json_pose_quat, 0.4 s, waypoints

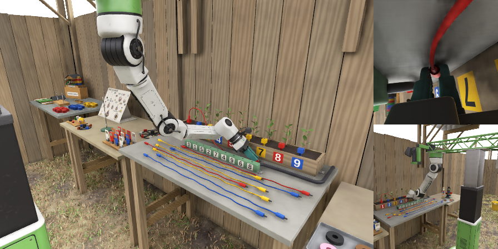R 889 -226 19, 25 -69 -68, 94 34 0, 13. Base. Camera -93 -712 538, 68 67 -30, 70 -72 -2
{"arm": {"position": [0.889, -0.226, 0.019], "rotation": [0.326, 0.527, 0.751, -0.228], "gripper": 0.013}, "base": [0.000, 0.000, 0.000]}

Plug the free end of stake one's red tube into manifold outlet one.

{"arm": {"position": [0.889, -0.226, 0.028], "gripper": 0.001}, "base": [0.001, 0.000, 0.001]}
